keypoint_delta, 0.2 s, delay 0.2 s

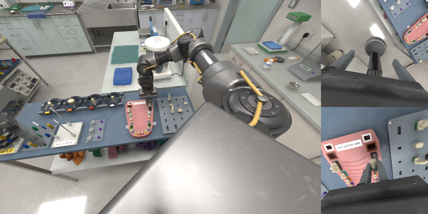R -75 625 526, 0 100 0, 99 0 15, 18. L -310 254 63, 0 100 0, 69 0 73, 110. Base. Head -47 52. Camera 717, 0 78 62, 100 0 0

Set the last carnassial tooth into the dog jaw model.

R501514500517500504482500499 L501500500 B500500500
